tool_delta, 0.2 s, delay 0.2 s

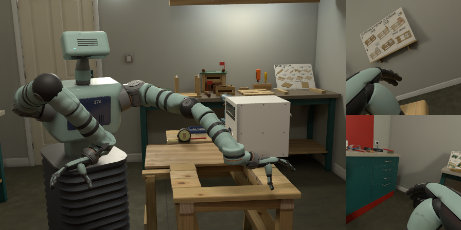R -341 447 1069, 4 75 -66, -94 -19 -27, 81, tips 13 -19 99, 18 97 99, 3 98 101. L 382 484 1186, 54 82 -18, -79 43 -44, 81, tips 13 16 100, 18 -94 101, 3 -95 102. Base. Camera 1337, -1 20 98, 100 3 0

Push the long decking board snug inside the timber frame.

R500500500t499500500i500500500m500500500 L508506506500501502500t500499500m501500499 B500500500
